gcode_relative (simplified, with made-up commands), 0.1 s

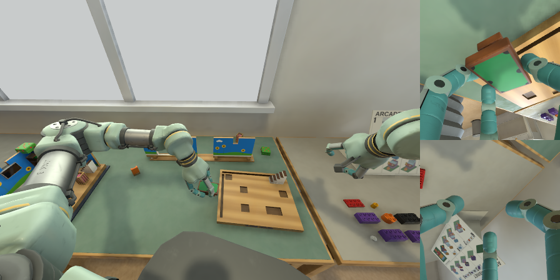R 580 -280 229, 59 -5 -80, 78 28 56, 49, tips 0 -41 146, 25 15 147, -24 14 147. L 409 137 90, 0 -38 -93, 100 7 -3, 40, tips 0 46 147, 16 -11 150, -15 -11 151. Base. Camera 107 26 589, 74 24 -63, 31 -95 0

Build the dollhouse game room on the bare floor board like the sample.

T1 G91 G1 X0.0 Y0.0 Z0.0 A0.0 B0.0 C0.0 S49.0
T2 G91 G1 X1.9 Y-22.9 Z-0.1 A0.0 B0.3 C0.5 S24.9
